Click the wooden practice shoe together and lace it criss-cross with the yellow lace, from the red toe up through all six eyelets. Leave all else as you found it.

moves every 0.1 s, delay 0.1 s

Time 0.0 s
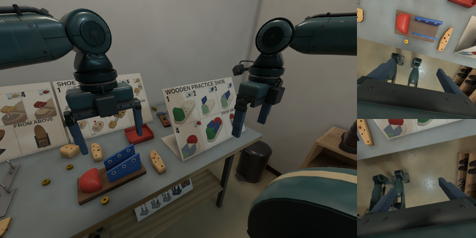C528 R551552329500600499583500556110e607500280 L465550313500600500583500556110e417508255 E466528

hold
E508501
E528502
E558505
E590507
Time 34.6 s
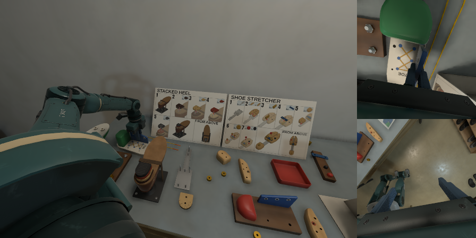C535 R615549201499600500573500432110e580498135 L448634397501600501532499595008e423546333 E543534

L500493500
hold
hold
L500497500
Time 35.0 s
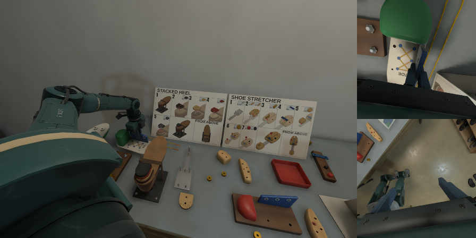C535 R615549201499600500573500432110e580498134 L448633396502600501532498595008e422545332 E543534

hold
L498497500
L493499502500499501500
L486500504500497501500
L483501505499497500500
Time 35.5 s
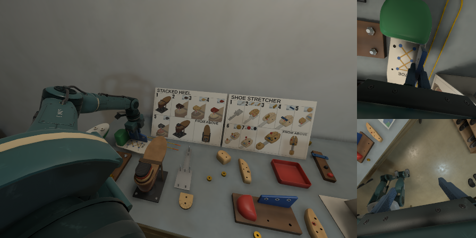C535 R615549201499600499573500432110e580498134 L445633397501600502530498595008e421545332 E543534

L483499504499497501500
L490498503
L497500501500499501514
hold
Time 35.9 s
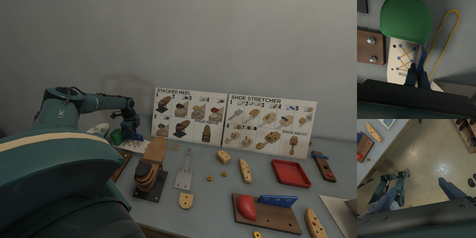C535 R615549201499600500573500432110e580498134 L440634399501600501527499596009e422546333 E543534

hold
hold
L499499499
L500490499
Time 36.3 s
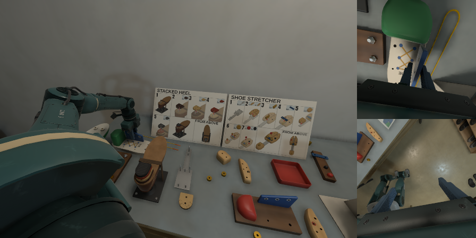C535 R615549201499600500573500432110e580498134 L440634399501600501527499596022e422546333 E543534

L500479500
L501464501
L502453500500501500500
L509452496500505500500
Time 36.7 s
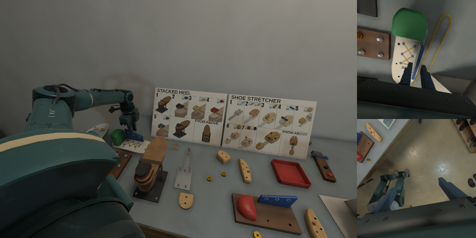C535 R615549201499600500573500432110e580498134 L440622399501600501527499596022e418544330 E543534

L518460492499510500500
L533475487499518500500
L545490482500525500500
L550499479500528500500
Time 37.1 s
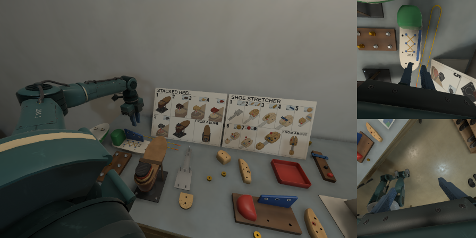C535 R615549201499600500573500432110e580498134 L453607393501600501551498586022e415542328 E543534

L551501479499529500500e511496508
Re501499499 L552500479499529500500e515494511
L551500479500529500500e518496511
L550500478500529500500e518497511
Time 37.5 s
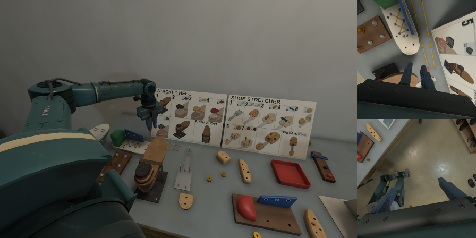C535 R615550201499600499573500432110e581498134 L473608385500600501579499561022e419541331 E543534

L550501477500528500500e520497512
L549501476499528499500e524496513
L548502474499528500503
L548502473500527500500
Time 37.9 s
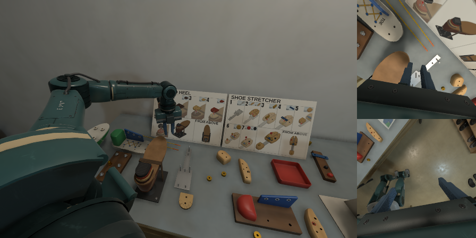C535 R615549201499600500573500432110e580498134 L494607375501600501598499521023e428539336 E543534

L548502472500527499500
L547502471500527499500
L546503470500526500500e536495510
L546503470500526500500
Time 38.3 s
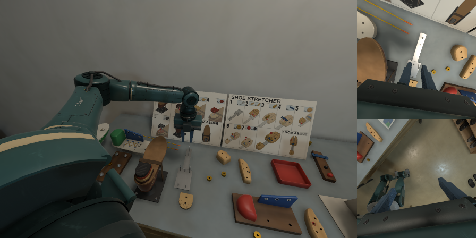C535 R615549201499600499573500432110e581498134 L515608362501600501598499480025e441539342 E543534

L545502470500526499500
L545503469500526500500
L546502470500526500500
L546503470500527500500e544501500
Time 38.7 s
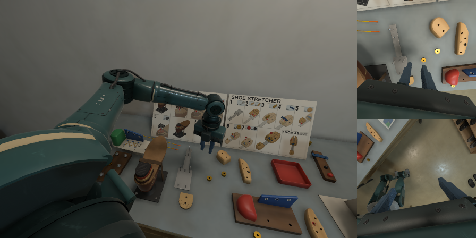C535 R615549201499600499573500432110e581498134 L535609349501600501583500444025e459538345 E543534

L546503470499527499500e544501497
L546503470499526499500e547500493
Re499502501 L546503470500526500500
L546501470501526500500
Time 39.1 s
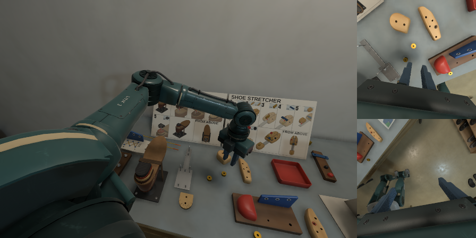C535 R615549201499600500573500432110e581497134 L555610335501600500554499416025e479537343 E543534

L546502469500526499500
L544504469500526500500
L545503471500526500500
L545503471500526499500
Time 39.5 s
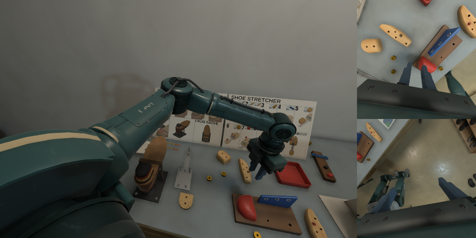C535 R615549201499600499573500432110e580498134 L575612321501600500517500401025e500540336 E543534

L542502472500524499500
L532502479500519500500
L520501487500512500500
L510501494500505499500
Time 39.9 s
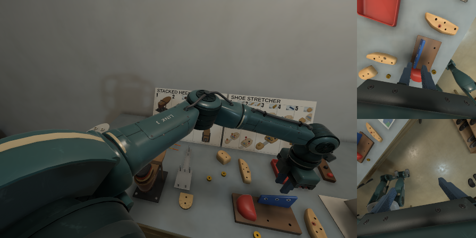C535 R615550201499600500573500432110e580498135 L591613311500600499485499401025e516545324 E543534

hold
hold
L499499501500500500500
hold
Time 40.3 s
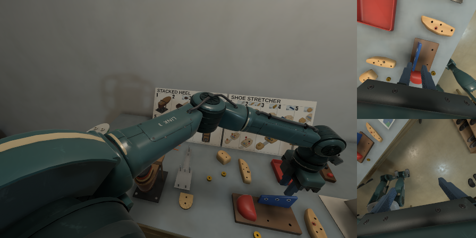C535 R615549201499600500573500432110e580498134 L592613310501600499482499402025e518545322 E543534

L500501500
L500509500
L500519500501500500500e503507497
L500528500e504510495
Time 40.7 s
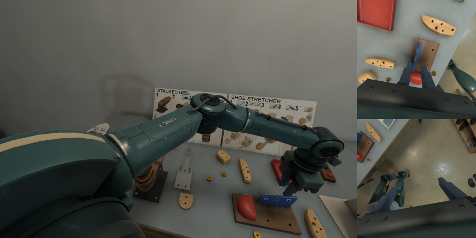C535 R615549201499600500573500432110e580498134 L592616310501600499482500402025e518546322 E543534

L500532500500501500500
L500531500500501500500
L500527500
L500521500
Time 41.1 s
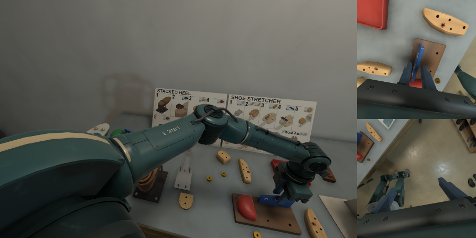C535 R615550201499600500573500432110e580498134 L592629310500600500481500402025e520553319 E543534

L499517500500500500475
L500510500
hold
L500500500
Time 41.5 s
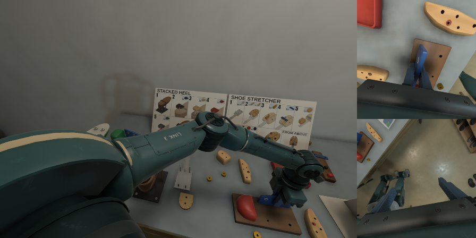C535 R615550201499600500573500432110e580498134 L592635310500600500481500402008e521557318 E543534

hold
hold
L500499500
L500492500
L500483500
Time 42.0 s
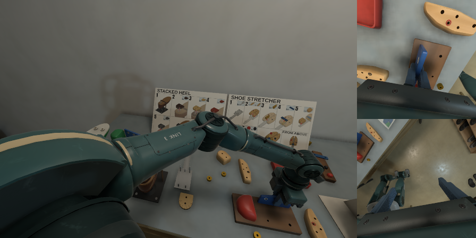C535 R615550201499600500573500432110e580498134 L592635310500600500481500402008e521557318 E543534

L500470500
L500459501500499500500e496475509
L495454504500496500500e491472513
L487456507500492500500e485472517
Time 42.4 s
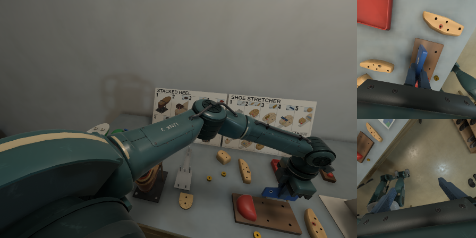C535 R615549201499600500573500432110e580498134 L592620310501600500483501402008e519550321 E543534

L473468515500484500500
L461482522499477501500
L454492526499473501500
L453494527500472501500e454491526
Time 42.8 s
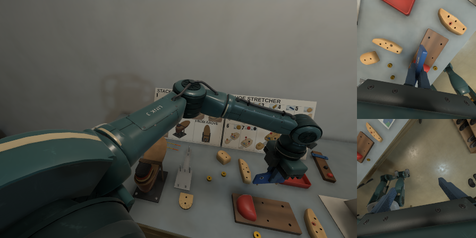C535 R615550201499600500573500432110e580498134 L576608319501600500515500401008e503540334 E543534

L453495527500472501500e453491522
L453495527499472500500e454491518
L452495527499472500500
L453494527500472501500
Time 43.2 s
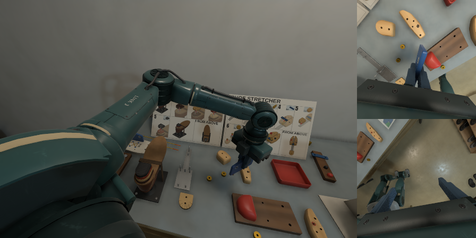C535 R615549201499600500573500432110e580498134 L558605330501600500550499413008e487536341 E543534

L453495526500472501500
L453494526500472501500
L453494526500472501500e453497501
L454494526500473500500e453495497
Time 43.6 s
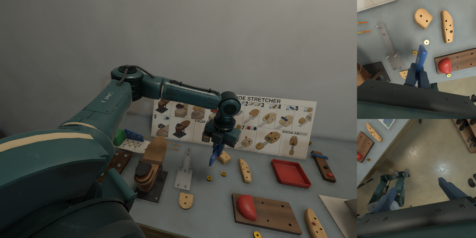C535 R615550201499600500573500432110e580498134 L535603343500600500584500446008e460535345 E543534

L454494526500473500500
L453494526500472501500
L453494527500472501500
L453495527500472500500
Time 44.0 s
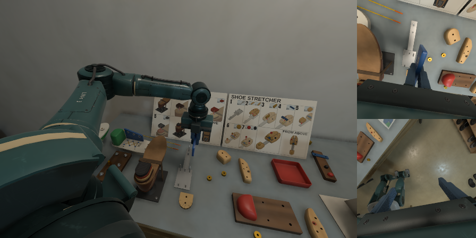C535 R615549201499600500573500432110e580498134 L515599355501600500599499486008e441535341 E543534

L453495525500472500500
L452496524500472501500e466502485
L451497522500472501500
L451498521500472500500
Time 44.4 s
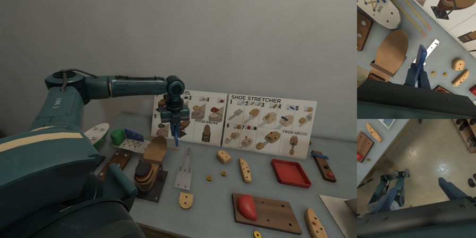C535 R615549201499600500573500432110e580498134 L496598364501600500597499523008e428537336 E543534

L449499519500472500500
L449500517500472500500
L449501516500472500500
L448502514500472501500
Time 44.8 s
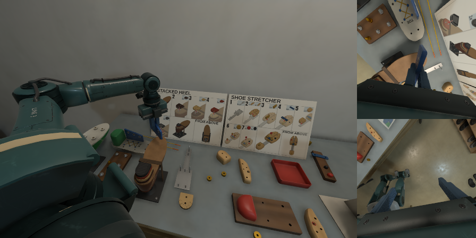C535 R615549201499600500573500432110e580498134 L471598373502600500575499566008e412541325 E543534

L448502514500472501500
L449503514501473501500
L451507513501474501500
L456513511500476500500
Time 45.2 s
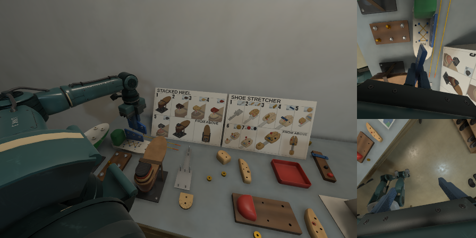C535 R615549201499600500573500432110e580498134 L452599379501600501547499588008e406543319 E543534

L470524508500484500500
L484534504500492501500
L494537501
L499536500501500500500
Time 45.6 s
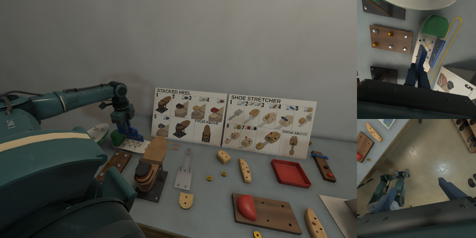C535 R615549201499600500573500432110e580498134 L440611382500600500527500596008e403544316 E543534

L501531500
L500523500
L500513500
hold
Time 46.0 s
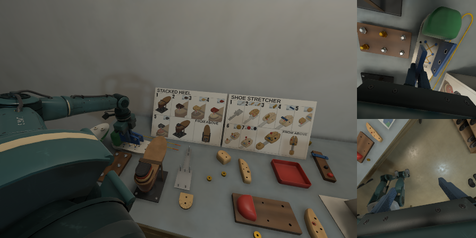C535 R615549201499600500573500432110e580498134 L440623382501600501527499596008e405544318 E543534

hold
hold
hold
L495505501
L491510503500499500500
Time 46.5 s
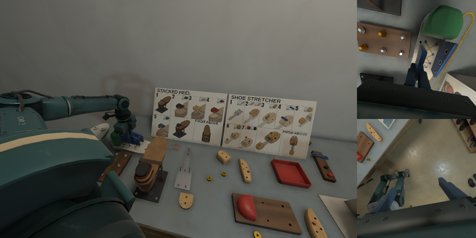C535 R615549201499600500573500432110e580498134 L440624382501600501528499596008e405544319 E543534

L489513504
L490514504
L493513502
L497510501
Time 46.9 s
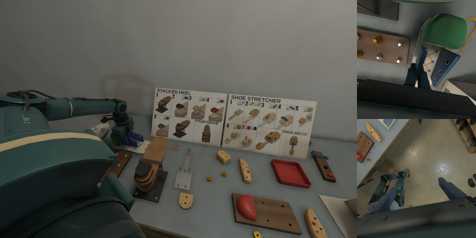C535 R615549201499600500573500432110e580498134 L436630383501600501527499596008e406544320 E543534

L499509500
L500510500
L500510500
L500509500
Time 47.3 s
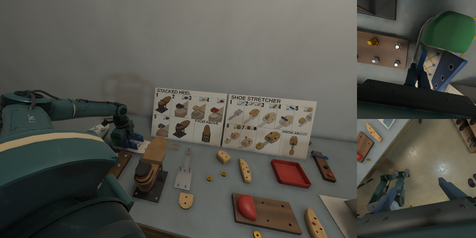C535 R615549201499600500573500432110e580498134 L436634383501600501527499596008e408544321 E543534

hold
L499507500499500500500
L499504500
L499501500
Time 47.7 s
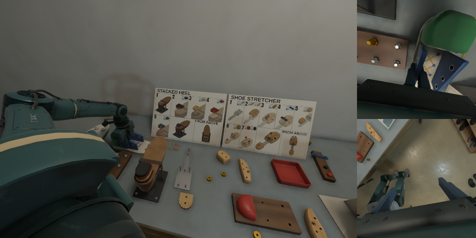C534 R615550201499600500573500432110e580498135 L436634384501600501526499596008e408544322 E543534

L500498500
L500495500
L500494500
hold
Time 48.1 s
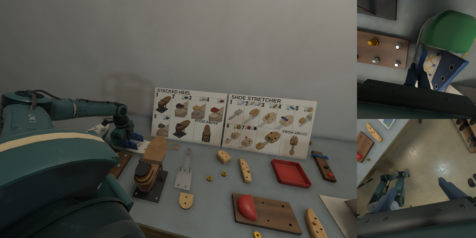C535 R615549201499600499573500432110e580498134 L435633383501600499527500596008e408544321 E543534

hold
hold
L500500500
L500503500501500500514
hold
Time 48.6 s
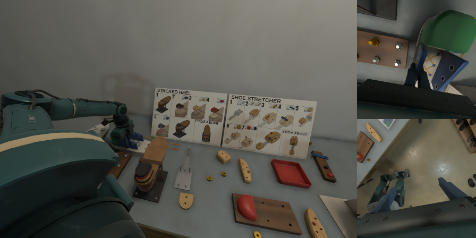C535 R615549201499600499573500432110e580498134 L436633383501600500527500596008e408544321 E543534

hold
hold
L500499500
L500490500
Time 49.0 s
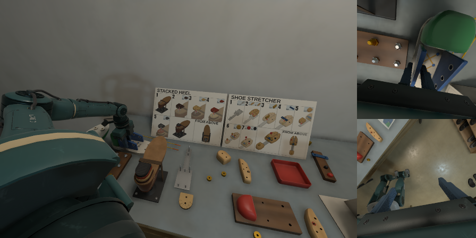C535 R615549201499600500573500432110e580498134 L435634383501600500526499596022e408544322 E543534

L500478500
L500463500
L502452500500501500500
L508451498500506500500
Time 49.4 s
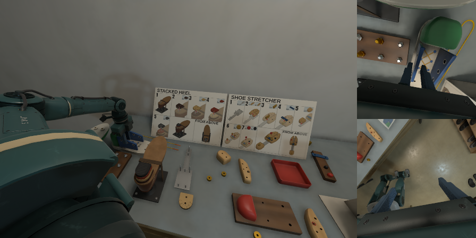C535 R615549201499600500573500432110e580498134 L436624383501600501527499596022e405544318 E543534

L516457495499512500505
L530474492499524501500
L543490489500535501506
L550498487500540500500
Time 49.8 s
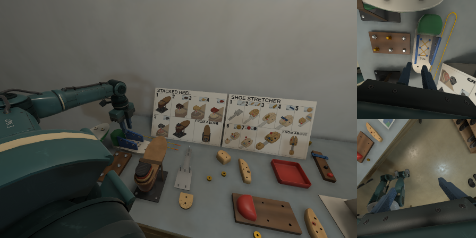C535 R615549201499600500573500432110e580498135 L443607381501600501545499589027e404543317 E543534

L550500486499541500504
L551500486499542500500
L551500486500542500504
L551501486500542500500
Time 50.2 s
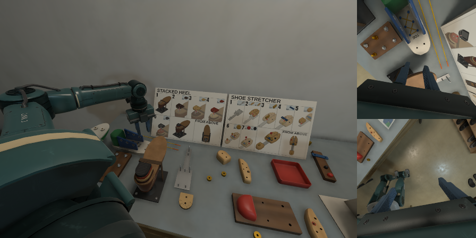C535 R615549201499600500573500432110e580498134 L465606375500600500589500546034e410542323 E543534

Re500500500 L550501485499542500504e526494520
L548501483499542500500
L545501481500541499504
L542505477500542499500
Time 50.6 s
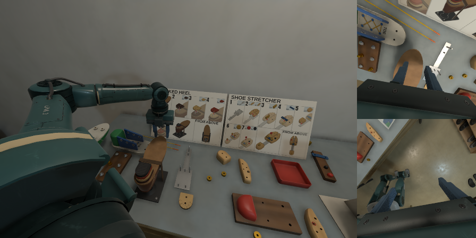C535 R615549201499600499573500432110e580498134 L486606368500600501599501484042e421540332 E543534

L540506476500542500504
L538506475500541500500
L537507473500542500504e526497511
L535507472500542500500e528498511
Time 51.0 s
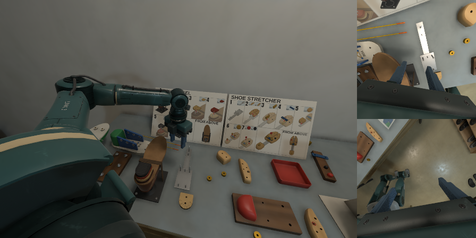C535 R615549201499600500573500432110e580498134 L504609358500600501570501428050e432541338 E543534

L535507471499542500503e530498510
L535508471499541500500
L535507472500541499504
L535507471500542499500
